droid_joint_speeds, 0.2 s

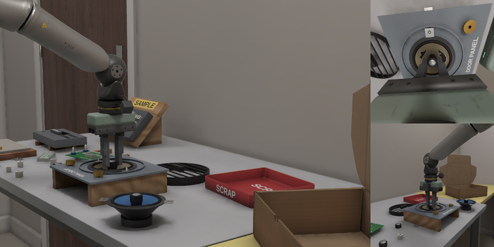R joints 124 -9 124 117 8 59 -94, 435 27 73, 0 0 -100, -100 0 0, 25. Torso joints 361. Camera -320 -1270 408, 60 79 -16, 80 -60 0

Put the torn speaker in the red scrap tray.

[-0.07, 0.08, -0.04, -0.06, -0.08, 0.10, 0.08, 1.00, 0.000]
